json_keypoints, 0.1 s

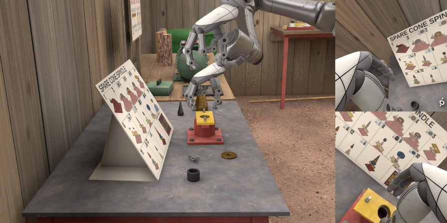R 617 -65 118, 0 0 -100, 100 4 0, 54, tips 13 16 134, 26 86 135, 7 85 135, -11 44 71. L 621 190 307, 0 -1 -100, -94 -35 1, 54, tips 13 -16 134, 25 -86 136, 7 -86 135, -11 -44 72. Base. Camera 671 1179 474, 5 -96 -29, -100 -5 -3
{"right": {"points": [616.9, -65.2, 237.9, 580.4, -66.5, 117.8, 654.2, -63.9, 118.0], "thumb": [12.9, 15.7, 133.7], "index": [25.8, 85.9, 135.2], "middle": [6.8, 85.5, 135.3], "ring": [-10.7, 43.7, 71.2]}, "left": {"points": [621.1, 190.3, 427.4, 586.1, 176.6, 307.6, 655.3, 202.6, 307.2], "thumb": [12.9, -16.0, 133.8], "index": [25.5, -85.9, 135.6], "middle": [6.9, -86.3, 135.4], "ring": [-10.8, -43.5, 71.5]}, "base": [0.0, 0.0, 0.000]}

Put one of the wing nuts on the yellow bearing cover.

{"right": {"points": [620.3, -53.1, 237.0, 585.0, -56.3, 116.9, 656.1, -50.1, 117.1], "thumb": [12.9, 17.7, 133.7], "index": [25.8, 83.9, 135.2], "middle": [6.8, 83.5, 135.3], "ring": [-10.7, 43.7, 71.3]}, "left": {"points": [621.2, 190.2, 427.3, 586.3, 176.6, 307.5, 655.3, 202.6, 307.2], "thumb": [12.5, -15.7, 133.8], "middle": [6.8, -86.6, 135.4], "ring": [-10.8, -43.2, 70.9]}, "base": [0.1, 0.0, 0.000]}
